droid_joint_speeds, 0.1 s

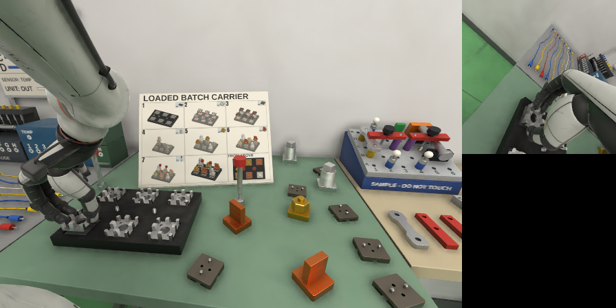R joints -28 -22 139 29 49 -104, 343 269 879, 18 0 -98, 3 100 0, 42, tips 21 34 176, 33 96 178, 9 98 178, -14 61 79, -31 59 72. Torso joints 361. Base. Camera 18 -115 1180, 91 13 -40, 14 -99 -1

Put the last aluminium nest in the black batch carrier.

[0.01, -0.01, 0.05, 0.08, -0.06, -0.08, 0.80, 0.000, 0.000, 0.000, 0.000, 0.000, 0.000, 0.000, 0.000, 0.000, 0.000, 0.000, 0.000, 0.000, 0.000, 0.000, 0.000, 0.000, 0.000, 0.00]
